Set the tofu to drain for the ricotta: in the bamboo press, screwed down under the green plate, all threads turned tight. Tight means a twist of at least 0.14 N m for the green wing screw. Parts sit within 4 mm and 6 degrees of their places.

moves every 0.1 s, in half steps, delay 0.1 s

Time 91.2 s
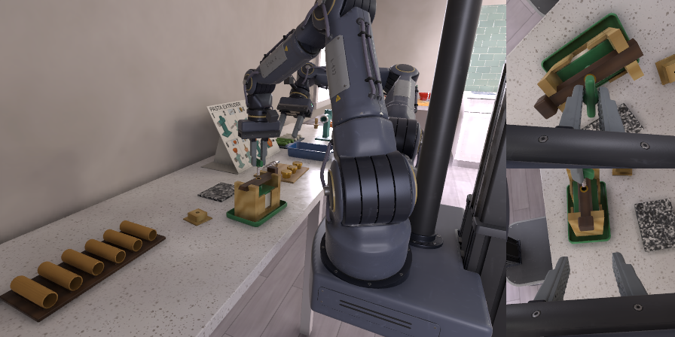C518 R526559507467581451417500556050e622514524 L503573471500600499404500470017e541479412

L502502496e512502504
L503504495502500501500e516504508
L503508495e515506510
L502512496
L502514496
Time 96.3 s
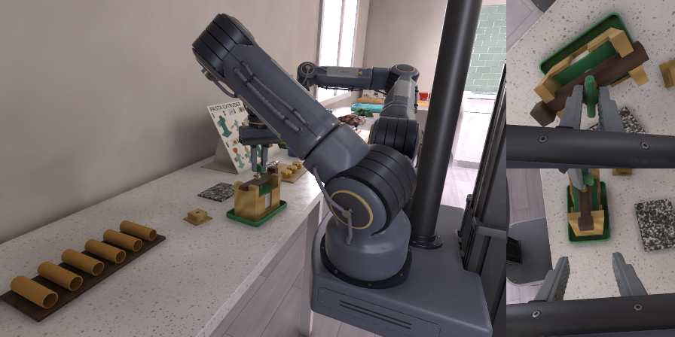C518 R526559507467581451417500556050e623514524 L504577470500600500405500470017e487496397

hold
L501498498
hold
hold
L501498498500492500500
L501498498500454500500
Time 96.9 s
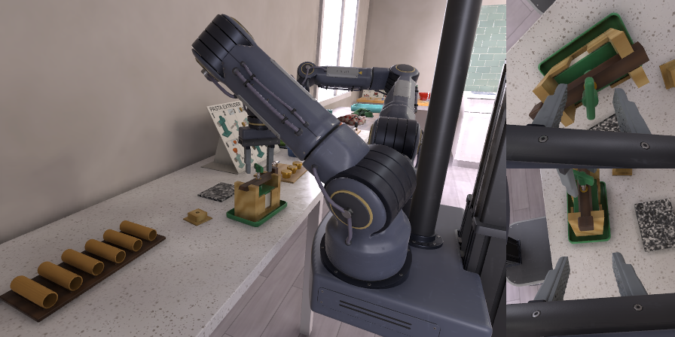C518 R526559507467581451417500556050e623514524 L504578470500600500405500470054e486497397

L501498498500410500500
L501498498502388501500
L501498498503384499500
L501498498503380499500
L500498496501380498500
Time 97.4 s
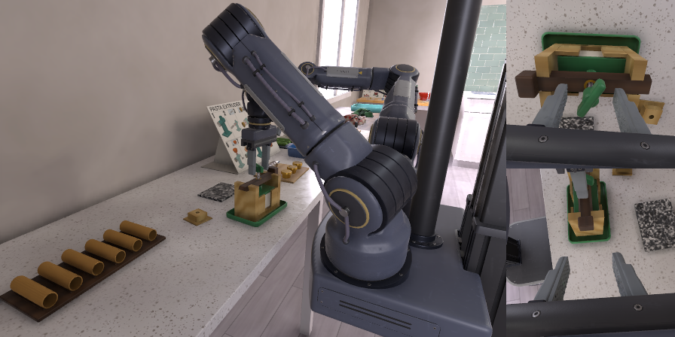C518 R526559507467581451417500556050e623514524 L504578470500600501448500415054e492492397

L502498496501382498500
L501498498501382498500
L501498498500380500500
L501498498500380500500
L501498498500380500500
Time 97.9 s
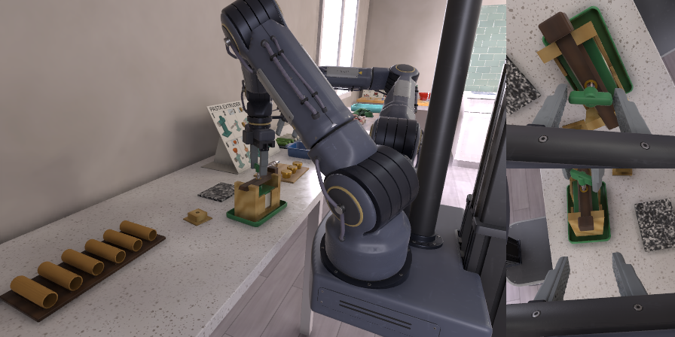C518 R526559507467581451417500556050e623514524 L504578470500600501548501412054e500486398

L499498497501384498500
L500498496503384499500
L502498496503380499500e530486508
L502498496500382500500
L501498498501380498500
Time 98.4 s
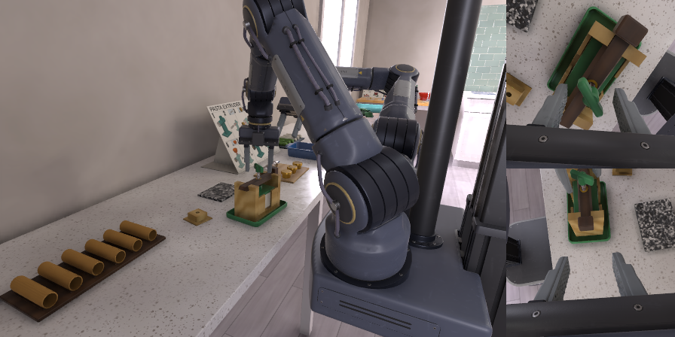C518 R526559507467581451417500556050e623514524 L503578470499600502599501487054e508481400

L501498498501382498500
L501498498501380498500
L499498497500380500500
L502498496500380500500
L502498496503382499500
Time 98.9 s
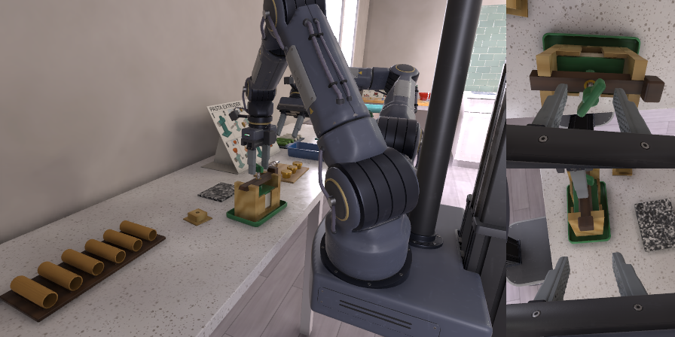C518 R526559507467581451417500556050e623514524 L504577470499600501560500580054e517479403

L501498498503380499500
L499498497501382498500
L501498498500382500500
L502500496500382500500
L502498496502382501500
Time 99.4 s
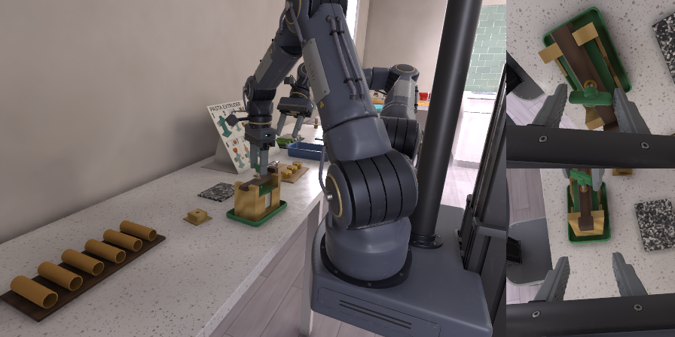C518 R526559507467581451417500556050e622514524 L503577470499600500451499587054e528478407

L500498496503382499500
L501498498503380499460
L501498498501384498460
L501498498500390500460
L501500498500428500500
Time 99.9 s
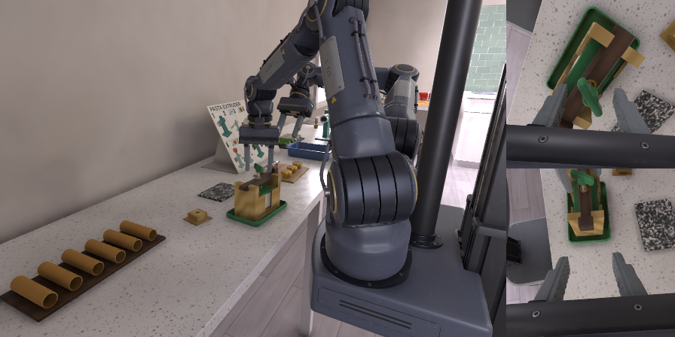C518 R526559507467581451417500556050e622514524 L504577470499600501401499512054e538479411

L501498498500476500500e520506510
L501498498500542500460
L502500496500590500500
L500500496500616500500
L500500496499620502500
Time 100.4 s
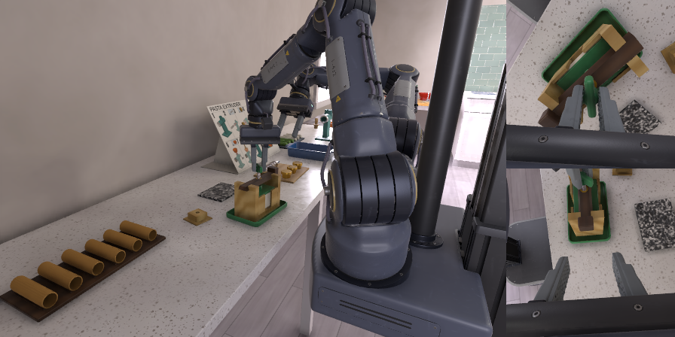C518 R526559507467581451417500556050e622514524 L504577470499600500400499499017e540479412

L499500497499618502500
L499500497499618502500
L499500497499618502500
L502500496499620502500
L502500496499618502500
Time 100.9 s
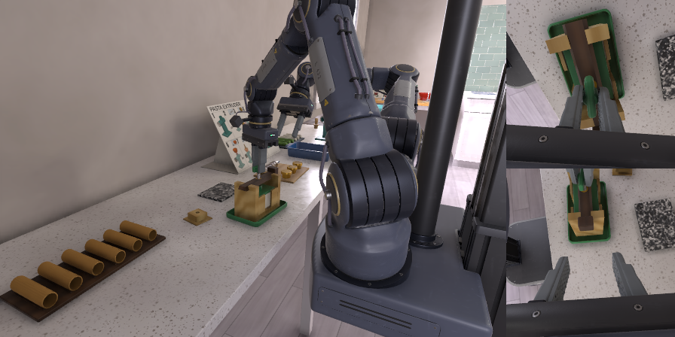C518 R526559507467581451417500556050e622514524 L504577470499600501450499587017e529477408

L502500496497620501500
L499500497497618501500
L499500497500618500500
L502500496499618502500
L502500496499620502500
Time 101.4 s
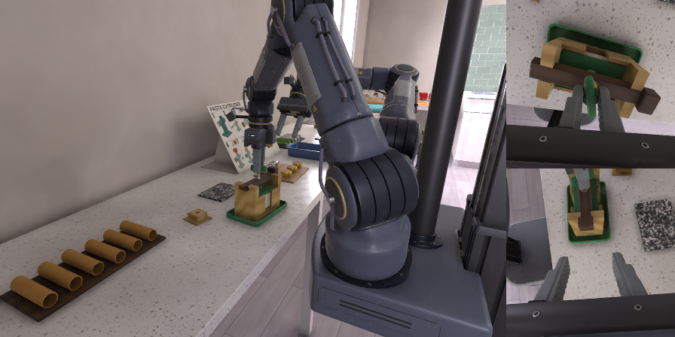C518 R526559507467581451417500556050e623514524 L503577470499600501550499587017e519478404

L502500496499618502500
L499500497499620502500
L499500497499618502500
L501500498497620501500
L501500498499618502500
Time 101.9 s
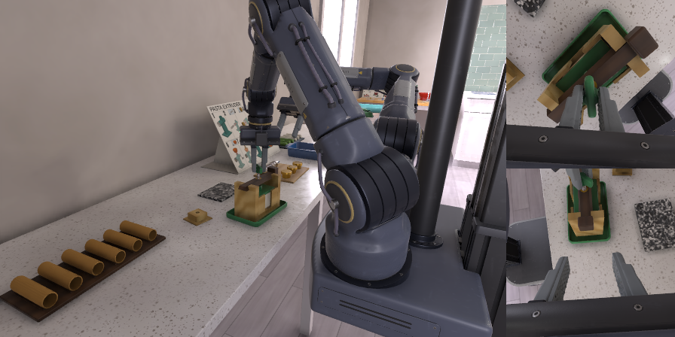C518 R526559507467581451417500556050e623514524 L504578470499600502600501500017e509481401

L502500496499620502500
L500500496499616502500
L502500496500620500500
L499500497500620500500
L501500498499618502500
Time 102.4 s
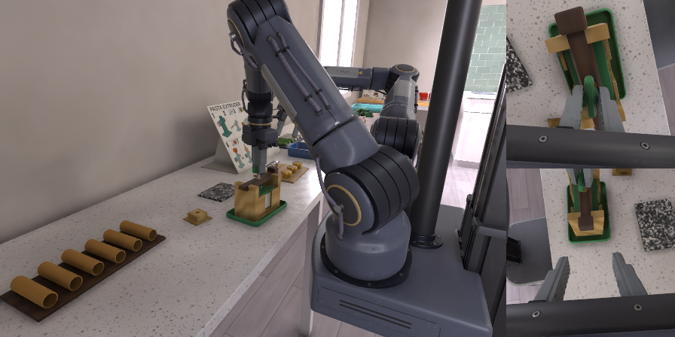C518 R526559507467581451417500556050e623514524 L504578470500600501550501413017e500485399

L502500496499618502500
L502500496500620500500
L499500497500620500500
L499500497500620500500
L501500498500618500500
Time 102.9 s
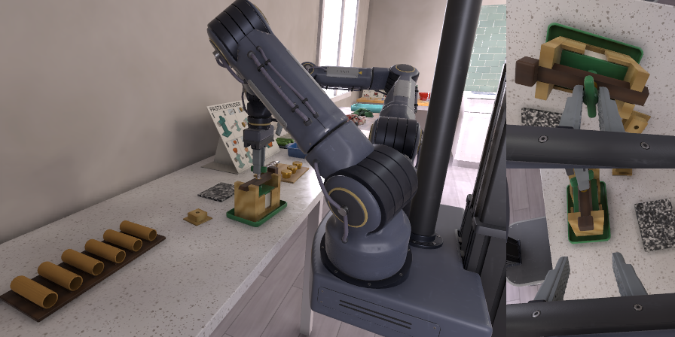C518 R526559507467581451417500556050e623514524 L504578470500600500450500414017e492491397

L502500496500612500500e468532497
L502500496500572500500
hold
hold
L499500497502500501500
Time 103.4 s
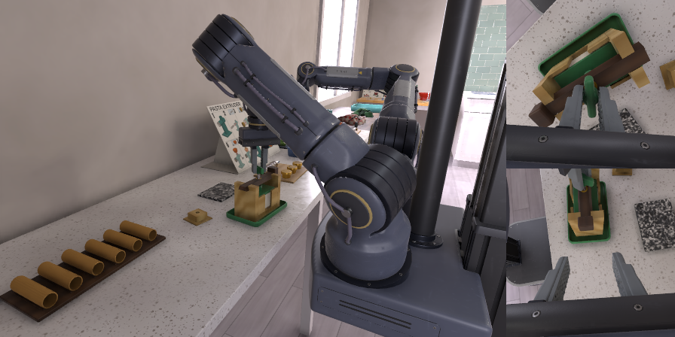C518 R526559507467581451417500556050e623514524 L504578470500600500405500470017e487497397

hold
hold
L499500497500500500537
hold
hold
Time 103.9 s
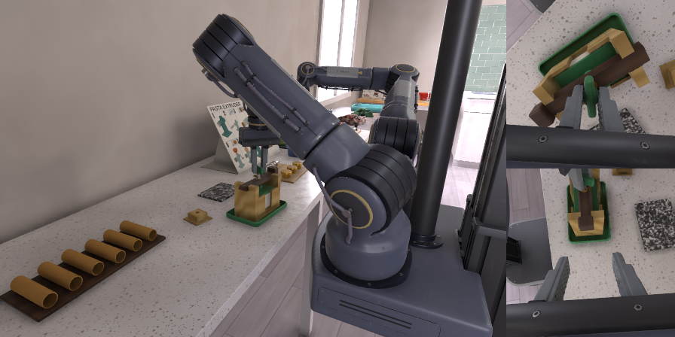C518 R526559507467581451417500556050e623514524 L504578470500600500405500470018e487497397

hold
hold
hold
L503498499502492501500
L503498499502456501500
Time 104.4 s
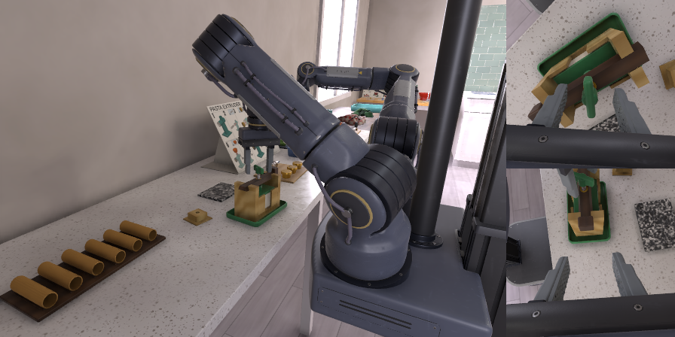C518 R526559507467581451417500556050e623514524 L503578470499600500405499470054e487497397

L502498496501414498500
L500498496501392498500
L501498498501386498500
L501498498500386500500
L501498498500386500500
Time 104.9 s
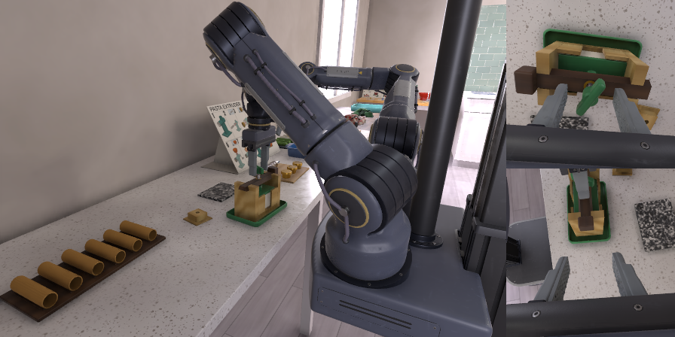C518 R526559507467581451417500556050e623514524 L504578470500600500455500411054e491492397

L501498498502386501500
L501500498503388499500
L502498496501386498500
L502498496501386498500
L501498498500384500500
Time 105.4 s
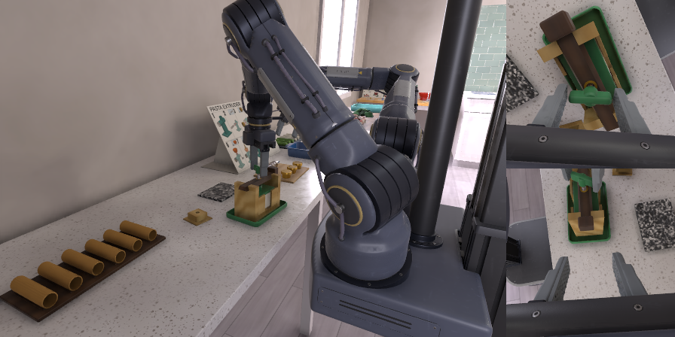C518 R526559507467581451417500556050e623514524 L504578470500600501552501415054e499486399

L499498497500386500500
L499498497501386498500
L501498498503384499500
L502500496500388500500
L502500496500386500500
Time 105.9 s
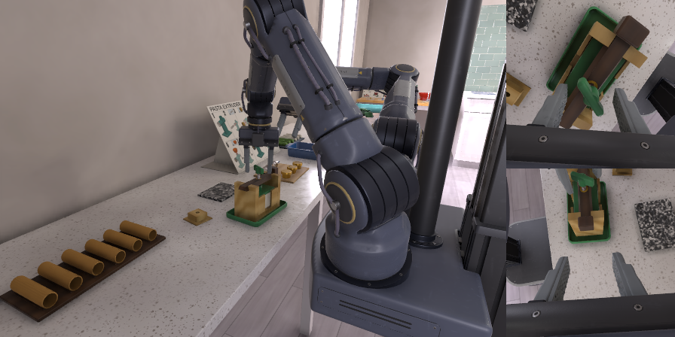C518 R526559507467581451417500556050e623514524 L503578470500600501599501488054e508482401

L501498498501384498500
L501498498503386499500
L499498497502386501500
L500498496500386500500
L502498496501384498500
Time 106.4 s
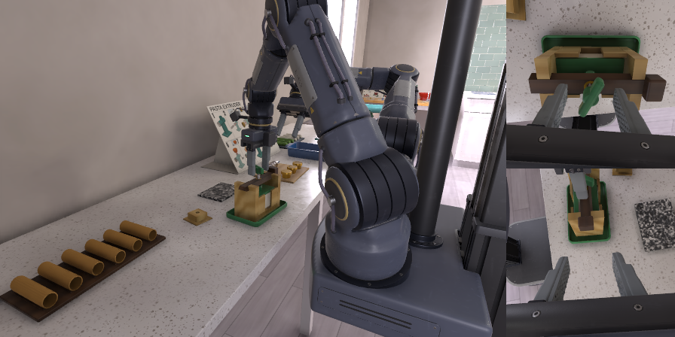C518 R526559507467581451417500556050e622514524 L503578470498600501555500584054e517479403

L502500496501386498500
L501500498503384499500
L501498498502386501500e531500513
L502498496500384500500
L500500496501386498500
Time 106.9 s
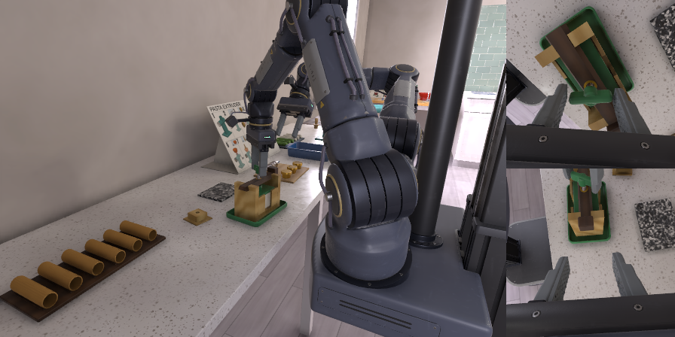C518 R526559507467581451417500556050e622514524 L504578470498600501458499591054e527478407

L501500498501386498500
L501498498503386499500
L501498498502384501500
L502498496500386500460
L502500496501386498460
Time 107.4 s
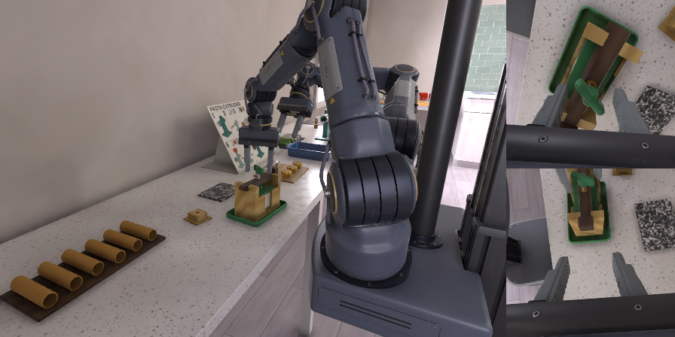C518 R526559507467581451417500556050e622514524 L503578470499600501403499523054e536479411

L501500498501392498460e564520534
L501498498500432500500
L503498499500480500500e532514516
L499498497500542500462
L500500496499590502500
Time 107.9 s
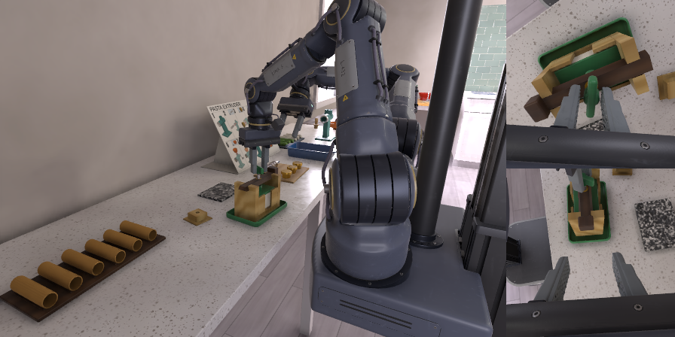C518 R526559507467581451417500556050e622514524 L504578470500600500409500458018e547482416

L499498497499614502500
L502500496500618500500
L499500497500620500500
L501500498500620500500
L501500498499618502500
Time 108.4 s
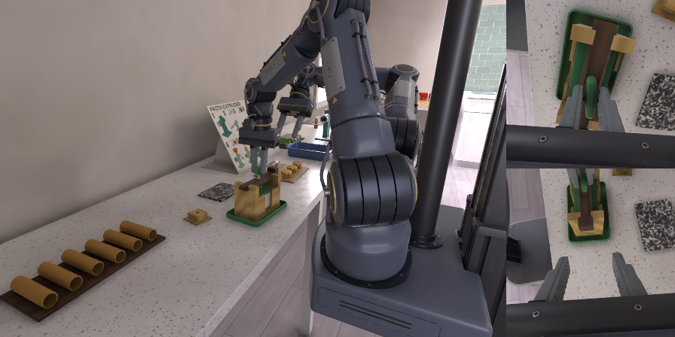C518 R526559507467581451417500556050e622514524 L504578470499600500410499544016e538479412

L502500496499618502500
L502500496499618502500
L501500498500618500500
L501500498500620500500
L501500498499618502500
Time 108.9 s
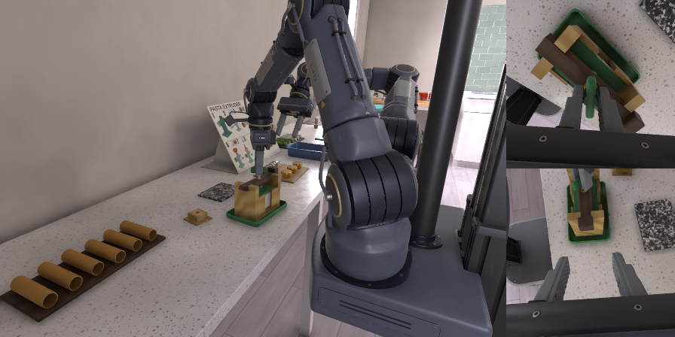C518 R526559507467581451417500556050e623514524 L504579470499600501503499600016e528478407

L501500498499618502500
L502500496500618500500
L502500496498620499500
L502500496499620502500
L502500496499620502500
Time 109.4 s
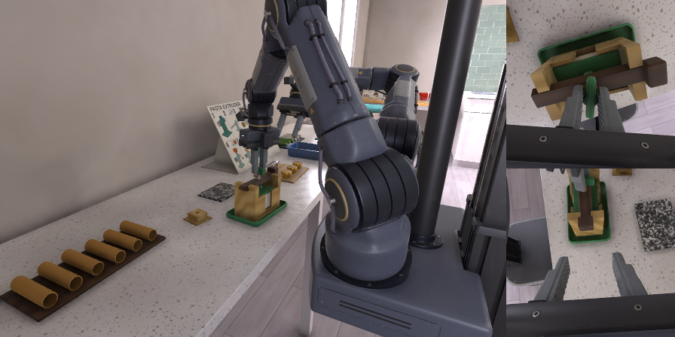C518 R526559507467581451417500557050e623515524 L504579470499600501588500548016e517479404

L502500496500620500500
L499500497498618499500e468512493
L499500497500618500500
L500500496499620502500
L502500496499618502500
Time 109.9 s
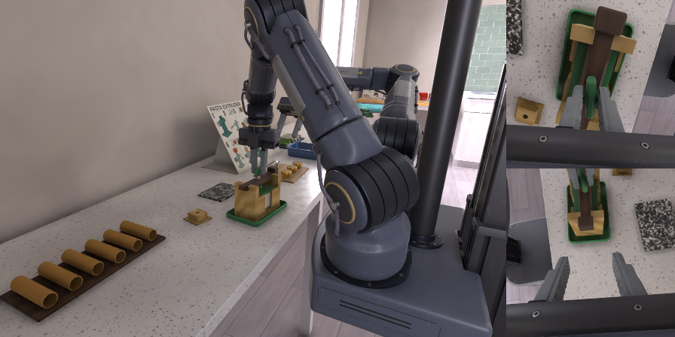C518 R526559507467581451417500557050e623514524 L504579470500600501585501448016e508482401

L500500496499620502500
L499500497499620502500
L499500497500620500500
L500500496500616500500
L500500496499620502500
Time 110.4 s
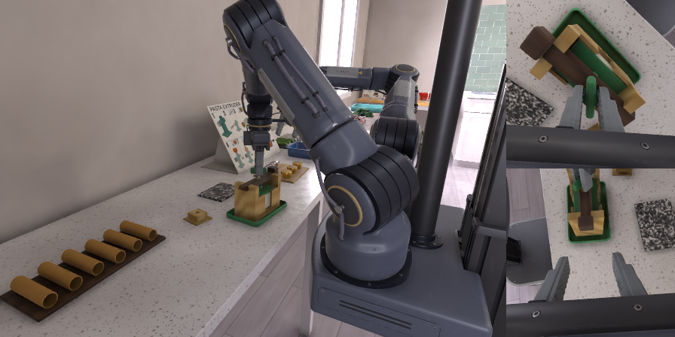C518 R526559507467581451417500556050e623514524 L504579470500600501508501400016e499486399

L500500496499620502500
L499500497500620500500
L499500497500612500500e464530496
L501498498500574500500
L501498498502530501500
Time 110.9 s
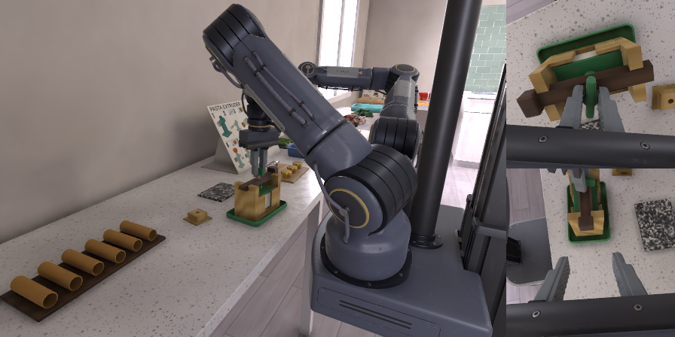C518 R526559507467581451417500557050e623514524 L504579470500600500414500449016e491493398

hold
hold
L501498498500500500537
hold
hold
hold
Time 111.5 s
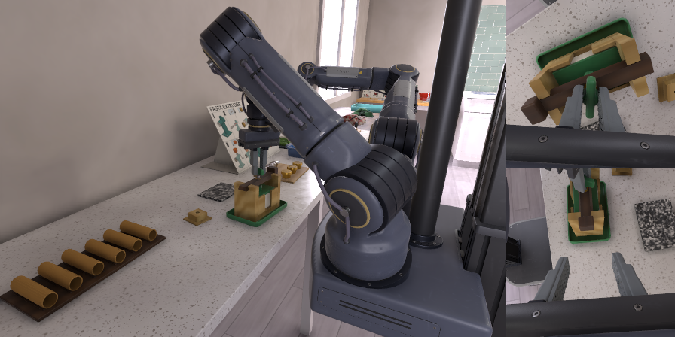C518 R526559507467581451417500556050e623514524 L503579470500600500411500454022e490494398

hold
hold
L502500496500492500500
L502500496500454500500
L502498496500412500500
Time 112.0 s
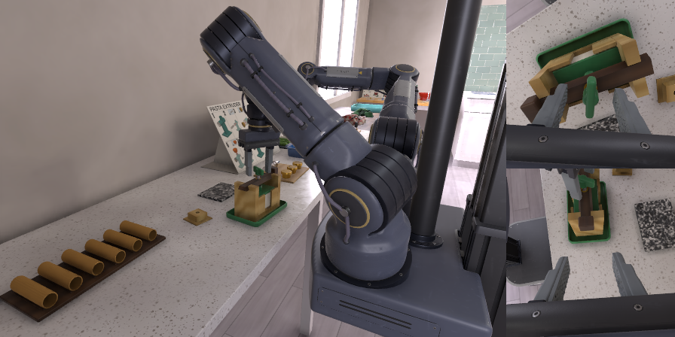C518 R526559507467581451417500556050e623514524 L504579470500600500414500449053e490494398

L501498498503388499500
L501498498503380499500
L499498497501380498500
L501498498500380500500
L501498498500380500500
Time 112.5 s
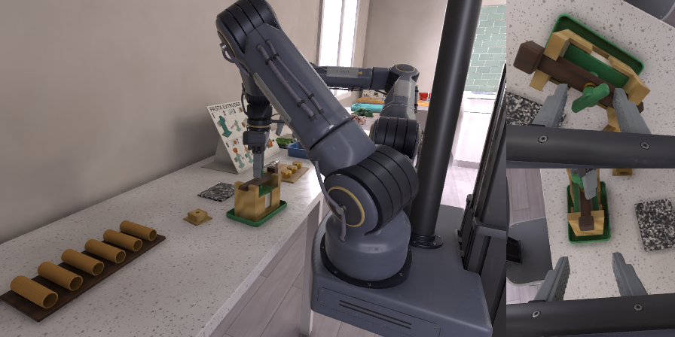C518 R526559507467581451417500556050e623514524 L504579470500600501495501400053e497488399

L502498496501380498500
L500500496503380499500
L501498498502380501500
L501498498500380500500
L501498498501382498500
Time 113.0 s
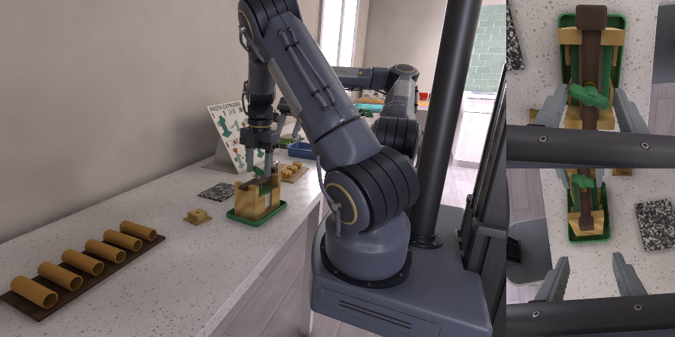C518 R526559507467581451417500556050e623514524 L504579470499600501584502446053e506483400

L499500497501382498500
L502498496501384498500
L501498498503380499500
L501498498502382501500
L501500498500380500500
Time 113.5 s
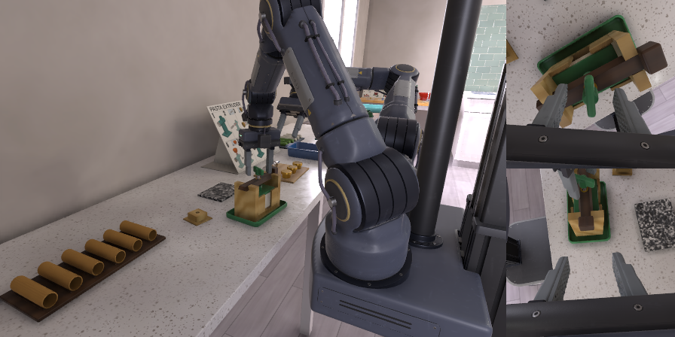C518 R526559507467581451417500556050e623514524 L503579470499600502589500546053e515480403

L501498498501382498500
L502498496501380498500
L500498496501382498500
L502500496503382499500
L501500498502384501500
